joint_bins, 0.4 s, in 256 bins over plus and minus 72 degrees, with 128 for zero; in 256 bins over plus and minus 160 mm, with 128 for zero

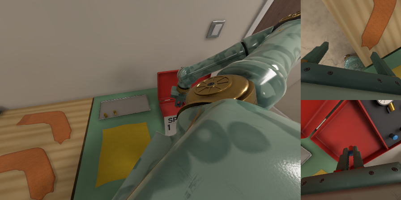R joints 60 119 -93 134 93 -61 106, 184 -480 889, 0 0 -100, -94 -33 0, 12. L joints 67 59 -65 123 98 -109 95, 455 260 949, 26 0 -97, 0 -100 0, 110. Torso joints 325. Base. Head -57 48. Camera 114 -66 1359, 36 -56 -74, -84 -54 0

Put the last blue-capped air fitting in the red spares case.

133 152 107 121 132 144 97 0 128 128 128 128 128 128 128 255 129 128 128 128 128 128
